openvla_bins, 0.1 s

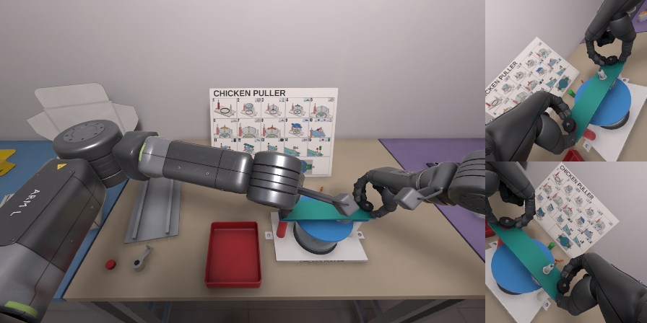R 298 103 489, 0 72 69, -26 -67 70, 31, tips 15 24 124, 24 70 125, 6 69 125, -10 40 65, -21 39 60. L 107 103 488, 3 72 70, -42 64 -64, 31, tips 15 -23 124, 24 -70 125, 6 -70 125, -10 -40 66, -22 -39 59. Base. Camera 547, 0 -75 -66

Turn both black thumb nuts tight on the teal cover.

128 128 127 128 126 127 57 128 128 128 128 128 128 128 128 128 128 128 128 128 128 128 128 128 128 128 128 128 61 128 128 128 128 128 128 128 128 128 128 128 128 128 128 128 128 128 128
